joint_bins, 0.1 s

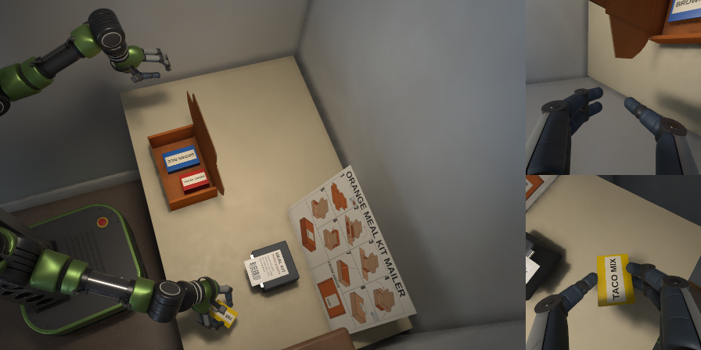R joints 36 -7 86 41 -44 78, 464 -473 858, 28 -45 -85, -84 -54 0, 40, tips 0 -29 145, 12 26 146, -12 31 147. L joints 3 -3 114 1 -105 -6, 544 233 1033, 72 -4 -70, -70 3 -72, 29, tips 0 24 145, 12 -23 147, -12 -23 147. Torso joints 786. Base. Camera 406 -577 2106, 24 33 -91, 91 -40 10

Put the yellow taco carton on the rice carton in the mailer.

117 123 135 125 128 132 52 128 128 128 128 128 128 128 128 128 128 128 128 128 128 128 60 128 128 128 128 128 128 128 128 128 128 128 128 128
